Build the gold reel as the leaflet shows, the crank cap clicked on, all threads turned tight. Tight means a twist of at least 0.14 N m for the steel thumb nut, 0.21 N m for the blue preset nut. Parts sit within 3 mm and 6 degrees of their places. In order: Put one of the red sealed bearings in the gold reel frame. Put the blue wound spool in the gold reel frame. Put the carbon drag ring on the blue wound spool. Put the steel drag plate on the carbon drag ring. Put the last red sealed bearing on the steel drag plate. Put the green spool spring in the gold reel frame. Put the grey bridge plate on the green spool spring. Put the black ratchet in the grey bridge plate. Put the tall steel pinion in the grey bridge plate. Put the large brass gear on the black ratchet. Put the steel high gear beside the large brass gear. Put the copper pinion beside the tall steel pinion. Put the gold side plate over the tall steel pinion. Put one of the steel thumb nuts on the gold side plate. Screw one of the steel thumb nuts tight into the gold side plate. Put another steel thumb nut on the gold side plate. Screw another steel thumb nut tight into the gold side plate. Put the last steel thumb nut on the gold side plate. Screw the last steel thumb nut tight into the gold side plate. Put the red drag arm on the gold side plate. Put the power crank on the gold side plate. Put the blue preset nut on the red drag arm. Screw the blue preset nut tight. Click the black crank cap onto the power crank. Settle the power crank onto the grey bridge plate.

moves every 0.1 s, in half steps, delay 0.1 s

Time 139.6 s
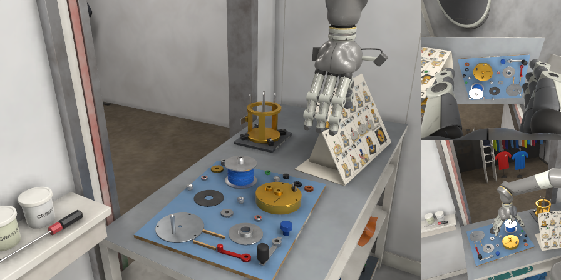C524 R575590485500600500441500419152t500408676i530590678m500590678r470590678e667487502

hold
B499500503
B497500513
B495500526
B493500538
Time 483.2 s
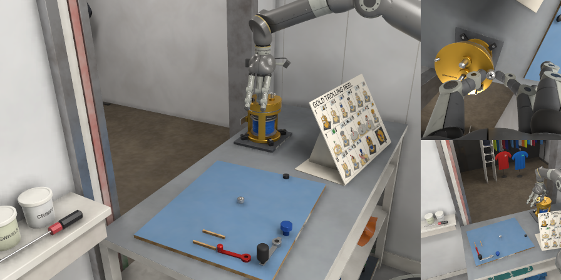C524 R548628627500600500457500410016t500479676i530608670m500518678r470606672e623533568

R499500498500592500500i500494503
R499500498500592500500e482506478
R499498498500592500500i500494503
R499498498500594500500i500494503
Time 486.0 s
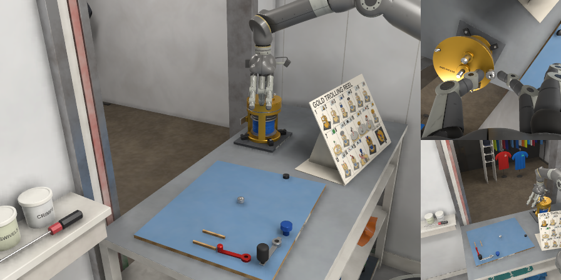C524 R548628627500600500491500400027t500473675i530621661m500524678r470618663e624533569

R499500498500446500500r500503497
Ri500501499r500504496
R500500500500498500500
Rr500503497
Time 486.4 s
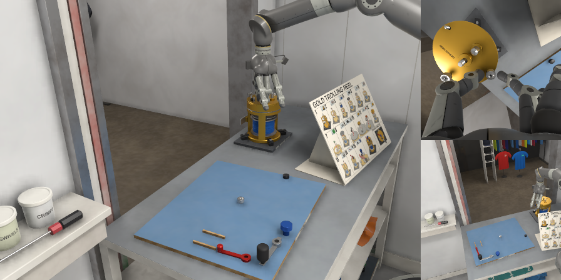C524 R548628627500600500524500403027t500473675i530625657m500524678r470620661e625533571

Rr500503497
Rt500503500m500496500r500504496
Rt500504500m500495500
Rm500495500
Rt500504500m500495500
Rt500504501m500500499
Rt500501500i500499501m500496499
Rt500504498i500496504m500491497r500503498
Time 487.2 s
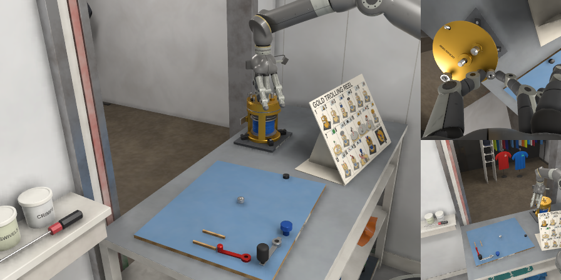C524 R548628627500600500524500403019t500478676i530625657m500520678r470619662e625533571

Rt500506497i500493506m500486495r500498502
R502500499500504500500i500492507r500494505
R500500500500524500500t500508497i500490507r500491507
R500500500500546500500i500493505r500492506
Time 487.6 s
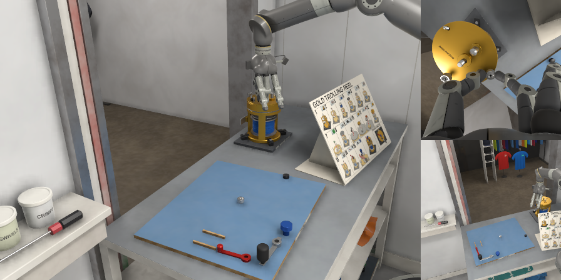C524 R548628627500600500520500402017t500478675i530616664m500518678r470616664e625533571

R502500499500570500500i500494504m500488496r500494504
R502498499500586500500i500492505
R500498500500590500500
R502500499500592500500i500494503r500496502e482502481
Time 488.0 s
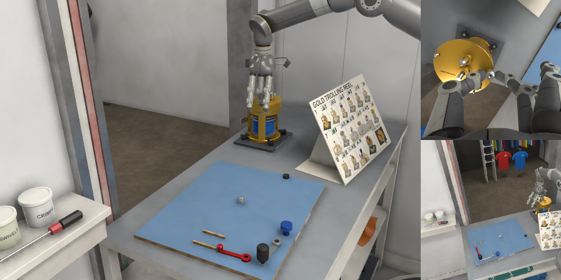C524 R548628627500600500465500406017t500478675i530607671m500518678r470608670e624533569

R502500499500594500500i500495502r500495503
R502500499500592500500i500495502r500495503
R502500499500592500500i500494503r500495503
R501500497499592498500i500494503
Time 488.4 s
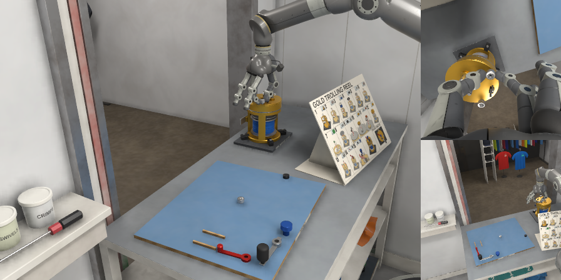C524 R548628627500600500412500452017t500478675i530600674m500518678r470603673e621533565

R501498497500592500500
R501498497500592500500
R501498497500592500500
R499500498500586500500
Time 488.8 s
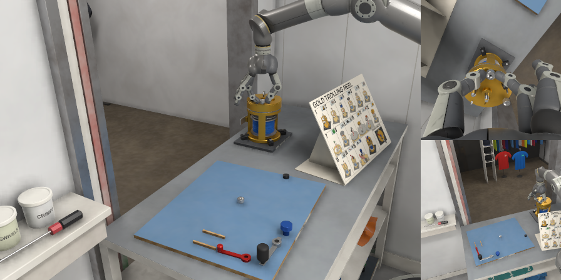C524 R548628627500600500402500521016t500478675i530595676m500518678r470601674e618535562

R499500498500554500500
hold
hold
Rt500505499m500492497
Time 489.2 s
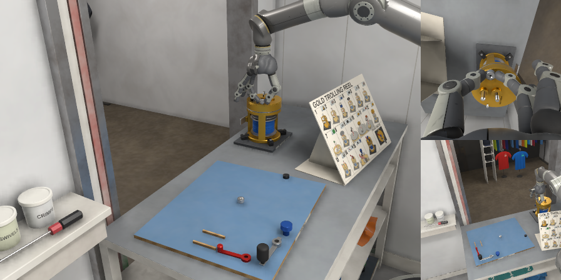C524 R548628627500600500414500552016t500478675i530595677m500518678r470601674e617536560

Rt500504499m500493498
R499500498500498500500t500501499m500498499
R502500499500494500500t500499500m500501500
R502500499500480500500t500498500m500502500
R500500500500462500500t500497500m500503500
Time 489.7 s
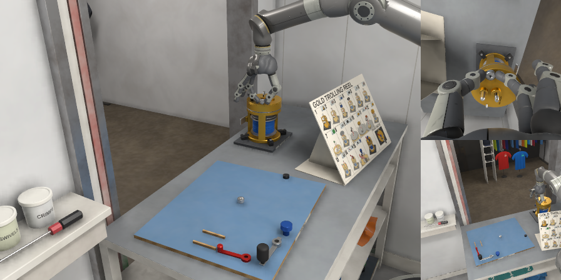C524 R548628627500600500413500550019t500477675i530595677m500519678r470601674e617535560

R500500500500438500500
R501500502500416500500
R501498502500408500500i500510495m500502500r500508495e509496511
R500498500500406500500i500517491r500514491
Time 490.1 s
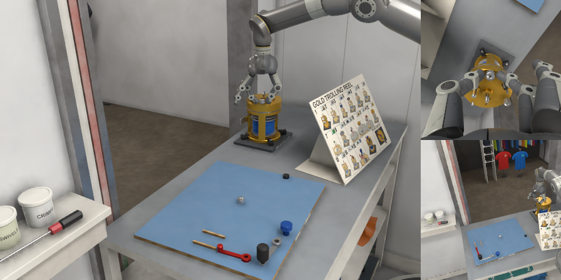C524 R548628627500600500400500506024t500475675i530595677m500522678r470601674e619534562

R500500500500406500500i500520488r500514491
R500500500500406500500i500516489m500501500r500513490
R503500501500406500500i500513490r500510492
R502500499500406500500i500509493r500505496
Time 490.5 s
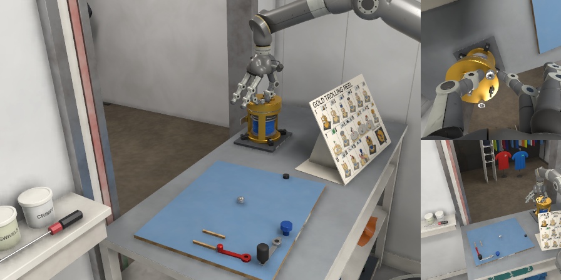C524 R548628627500600500421500438026t500474675i530615665m500524678r470617664e621533566

R500500500500406500500i500506495r500505496
R498500501500408500500r500504496
R500500500500408500500r500503497
R503500501502412499500r500504497
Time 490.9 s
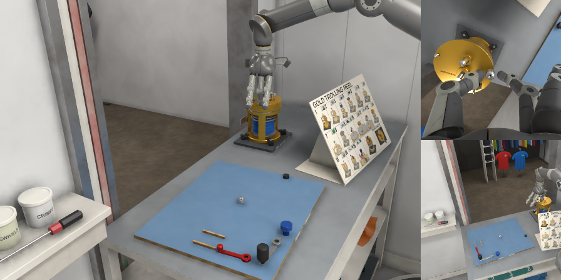C524 R548628627500600500482500402026t500474675i530624658m500524678r470622660e624533569

R500500500500446500500
R500500500500482500500r500503497
hold
hold
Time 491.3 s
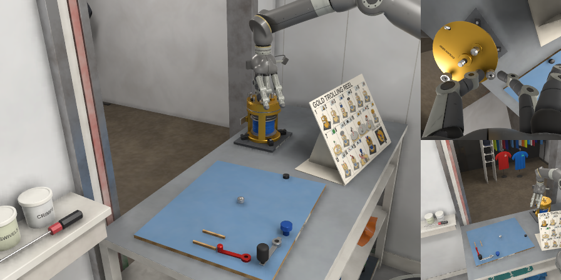C524 R548628627500600500524500403026t500474675i530624658m500524678r470624657e626533571

hold
hold
Rt500504501m500494500
hold
Rt500504500m500494500
